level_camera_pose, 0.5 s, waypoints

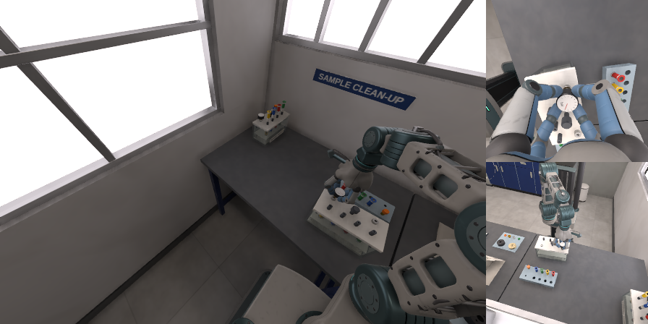R 367 543 317, 0 100 0, 99 0 -11, 32, tips 0 -24 156, 25 0 157, 0 26 157, -26 0 157. Base. Camera 733, 0 76 65, 100 0 0
R592636329500600500599500489032t500500500i500500500m500500500r500500500 B500500500

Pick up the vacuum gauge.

R592638330500600500599500489018t500537474i447500452m500448454r553500452
